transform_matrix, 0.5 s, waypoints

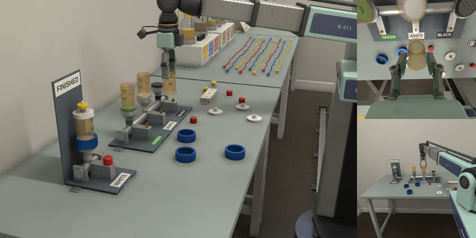R 330 -672 197, 1 0 -100, -100 1 -1, 44. Base. Camera 1538 -229 560, -88 -30 -38, -32 95 0
matrix: -0.008 -1.000 0.005 0.330 -1.000 0.008 0.003 -0.672 -0.004 -0.005 -1.000 0.197; gripper: 0.044
base: 0.000 0.000 0.000

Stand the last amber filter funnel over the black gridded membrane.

matrix: -0.008 -1.000 0.001 0.222 -1.000 0.008 0.002 -0.749 -0.002 -0.001 -1.000 0.212; gripper: 0.040
